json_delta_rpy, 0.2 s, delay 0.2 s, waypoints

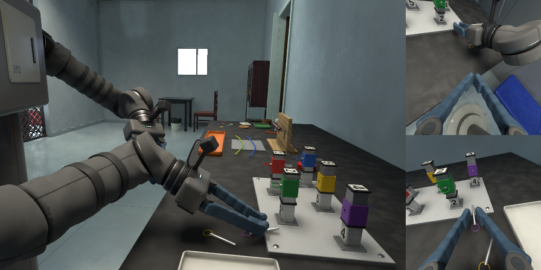R 573 -314 847, 82 -32 -47, -36 -93 0, 12. L 401 -134 884, 19 -75 -64, -89 -41 22, 0. Camera 359 -707 1103, 25 95 -20, 97 -25 2

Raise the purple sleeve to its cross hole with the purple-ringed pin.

{"right": {"position": {"x": -4.6, "y": 2.6, "z": -7.8}, "rotation": {"roll": -2.6, "pitch": -6.8, "yaw": 0.4}}, "left": {"position": {"x": -0.5, "y": -0.4, "z": -0.1}, "rotation": {"roll": -0.3, "pitch": 0.3, "yaw": 0.5}, "grip": 0.01}}
